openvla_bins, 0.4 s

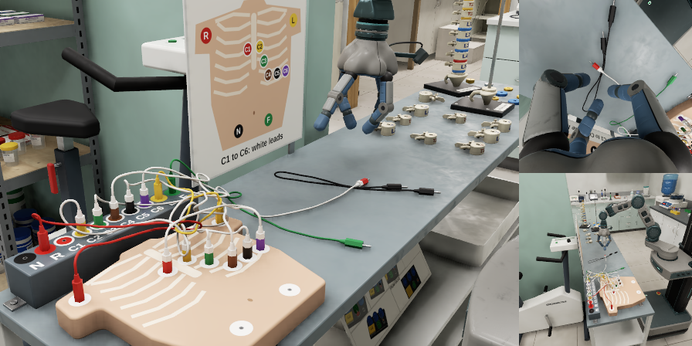R 194 -97 1061, -7 94 33, -73 18 -66, 147, tips 0 -48 157, 18 0 157, 0 119 142, -18 0 157. Base. Camera 459, 0 -92 -39

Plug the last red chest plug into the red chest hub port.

130 168 147 128 127 127 234 128 128 128 128 128 128 128 128 128 128 128 128 128 128 128
